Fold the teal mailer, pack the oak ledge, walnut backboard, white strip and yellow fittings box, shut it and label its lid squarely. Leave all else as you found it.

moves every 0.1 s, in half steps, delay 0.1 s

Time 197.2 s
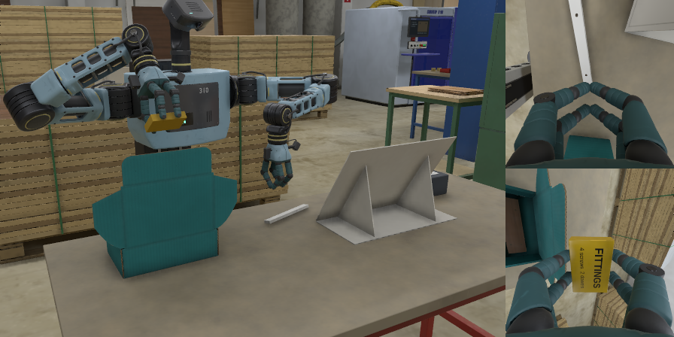C516 R441551522534579448546438437049t519469631i519534631m481533631r481468631e358545536 L513616598500600500560500420000t519507627i519493626m481494627r481507627e557549660

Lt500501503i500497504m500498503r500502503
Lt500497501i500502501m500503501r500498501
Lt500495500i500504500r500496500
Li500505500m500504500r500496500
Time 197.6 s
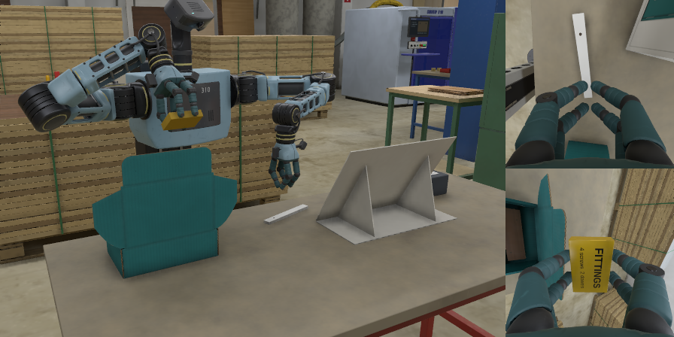C516 R464550530533579448551439439049t519469631i519534631m481533631r481468631e373545535 L531618606497600499563501422000t519507631i519491631m481493631r481509631e566549666

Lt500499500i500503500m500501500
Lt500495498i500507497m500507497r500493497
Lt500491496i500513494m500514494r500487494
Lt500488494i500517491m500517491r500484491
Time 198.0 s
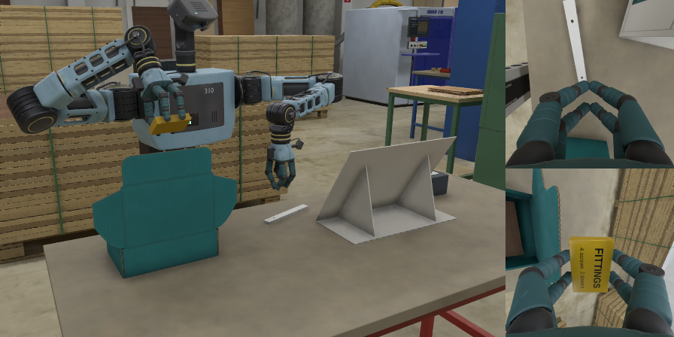C516 R447551523537578449546438437049t519469631i519534631m481533631r481468631e368545536 L518615600502600501561499421000t519505631i519493631m481494631r481507631e564549664

R531498505 L522508504i500516492r500484492 B500500500
L498500495t500490495i500515492r500485492
Lt500491495m500515492
Li500514492m500514492r500486492
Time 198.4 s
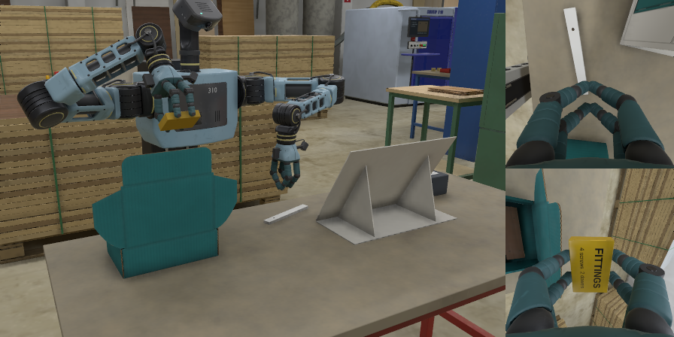C516 R454551524535579449548439438049t519469631i519534631m481533631r481468631e368545536 L523616602499600500562501421000t519504631i519493631m481496631r481506631e564549663

Lt500492495
R506498507 Li500513492m500513492r500487492
L509506513500498500500t500498497i500506495m500506495r500494495
L510512527500494500500t500515501i500488500m500487500r500512500
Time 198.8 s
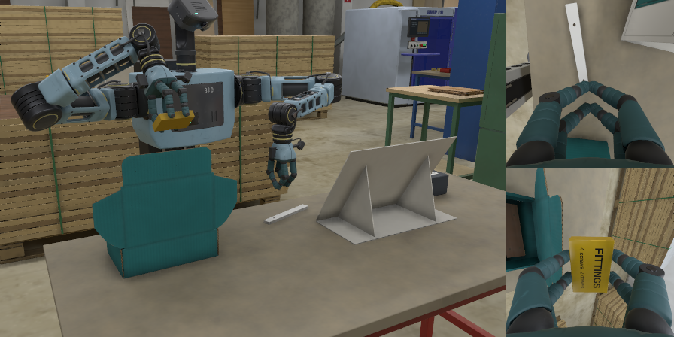C516 R452551524535579449548438438049t519469631i519534631m481533631r481468631e368545536 L522616601500600500562500421000t519505630i519494630m481496630r481507630e564549664

L518528552500486500500t500527502i500471502m500469502r500529502
L528548577500478500500t500529502i500468502m500467502r500532502
L531570576498478499500t500522500i500476501r500524501
L524588558500484500500m500488499r500511499
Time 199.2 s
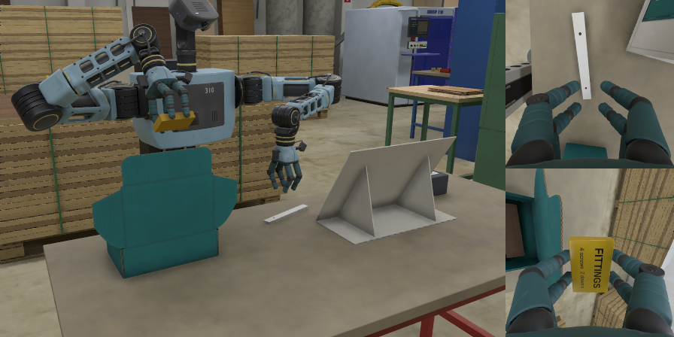C516 R451551524535579449548438438049t519469631i519534631m481533631r481468631e368545536 L525621609500600500568500427046t519531632i519469632m481469632r481532632e564552676

L512582532t500504499i500496499m500496499
L503564512500496500500
L500538504t500499500i500501500r500499500
Lm500501500
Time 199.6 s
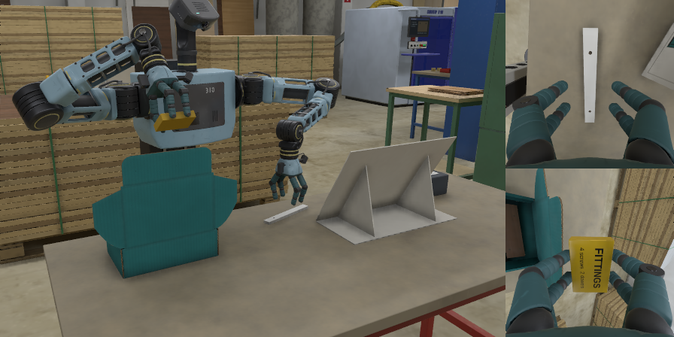C516 R452551524535579449548438438049t519469631i519534631m481533631r481468631e368545536 L527632615500600500571500430060t519538631i519462631m481462631r481538631e563555678

R498498504
hold
Lt500499500i500501500m500501500r500499500
hold
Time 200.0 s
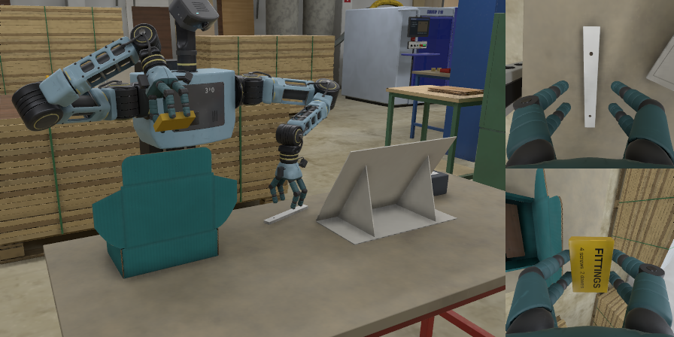C516 R452551524535579449548438438049t519469631i519534631m481533631r481468631e368545536 L527635615500600500572500430058t519537631i519463631m481463631r481537631e563556678

L498504499t500495500i500505500m500505500r500495500
L496514498t500495500
L494526495t500495500i500505500m500505500r500495500
L493538492t500495500i500505500m500505500r500495500
L494542495t500495500i500505500m500505500r500495500
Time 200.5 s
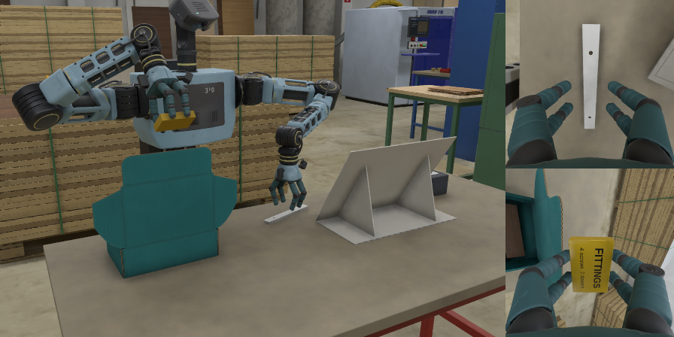C516 R452551524535579449548438438049t519469631i519534631m481533631r481468631e368545536 L527637614500600500572500430049t519532631i519467631m481467631r481533631e564557677

L495538496t500495500i500505500m500505500r500495500
L496528500t500495500i500505500m500505500r500495500e500506485
L497516501t500495500i500505500m500505500r500495500
Lt500495500i500505500m500505500r500495500
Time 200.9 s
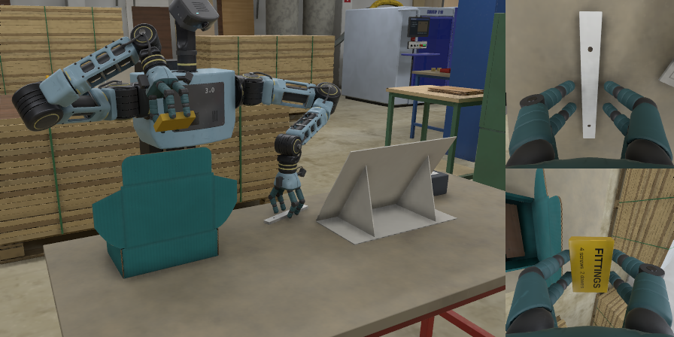C516 R452551524535579449548438438049t519469631i519534631m481533631r481468631e368545536 L526643613500600500572500430038t519526631i519472631m481472631r481528631e564560674

Lt500495500i500505500m500505500r500495500
Lt500495500i500505500m500505500r500495500
Lt500495500i500505500m500505500r500495500
L502502501t500495500i500505500m500505500r500495500
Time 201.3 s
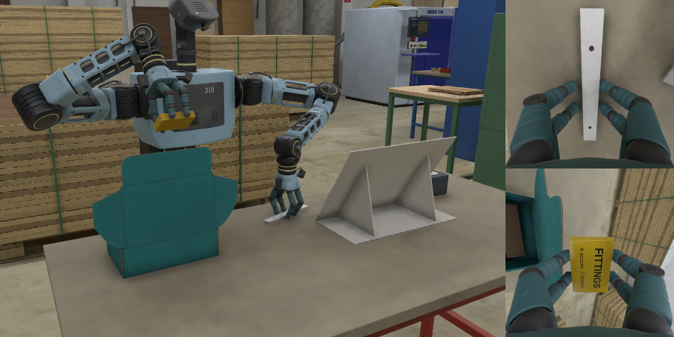C516 R452551524535579449548438438049t519469631i519534631m481533631r481468631e368545536 L526644613500600500572500430028t519520631i519476631m481477631r481522631e564559673

Lt500495500i500505500m500505500r500495500
Lt500499500i500505500m500501500r500495500
Lt500499500i500501500m500502500r500499500
Lt500495498i500508497m500508497r500494497
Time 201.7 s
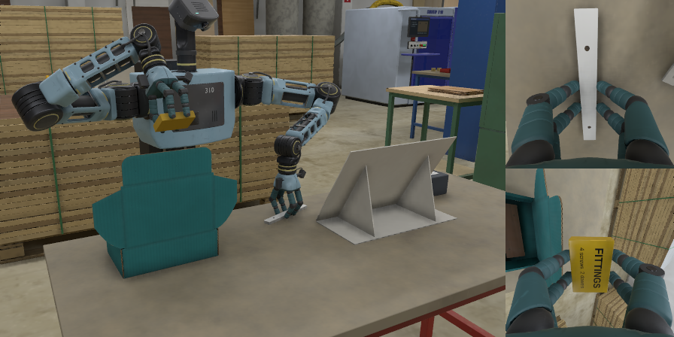C516 R452551524535579449548438438049t519469631i519534631m481533631r481468631e368545536 L526644613500600500572500430019t519516631i519480631m481481631r481517630e564559673

Lt500491497i500514495m500514495r500488495
Lt500489495i500518493m500518493r500484493
Lt500490496i500516494
Lr500485494
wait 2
L499484502
L499464502
L499430502
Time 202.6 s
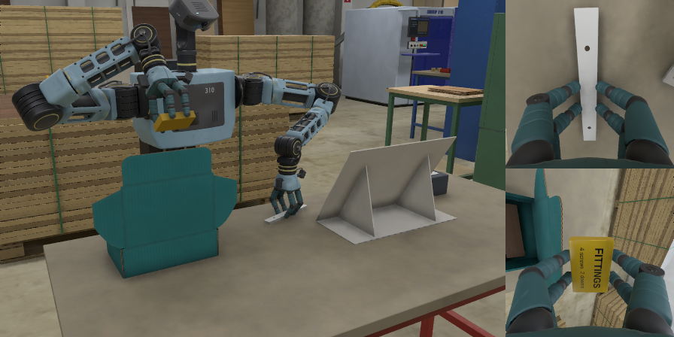C516 R452551524535579449548438438049t519469631i519534631m481533631r481468631e368545536 L526643613500600500572500430019t519515630i519480630m481481631r481516630e564559673

L495402497500502500500
L477382478500506500500
L454380452500510500500
L426404421500514500500e503464380
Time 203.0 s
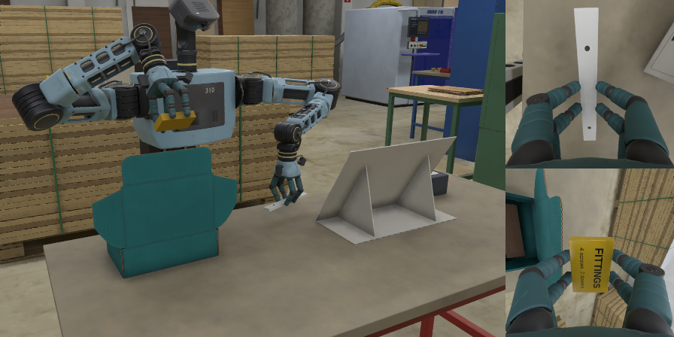C516 R452551524535579449548438438049t519469631i519534631m481533631r481468631e368545536 L525628611500600499571499429019t519515630i519480630m481481631r481516630e564553673

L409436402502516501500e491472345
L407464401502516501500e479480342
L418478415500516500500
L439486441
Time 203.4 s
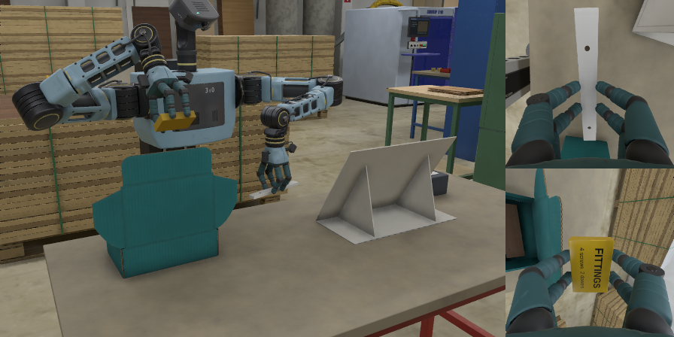C516 R452551524535579449548438437049t519469631i519534631m481533631r481468631e368545536 L512617597500600500565500424019t519515630i519480630m481481631r481516630e562550650

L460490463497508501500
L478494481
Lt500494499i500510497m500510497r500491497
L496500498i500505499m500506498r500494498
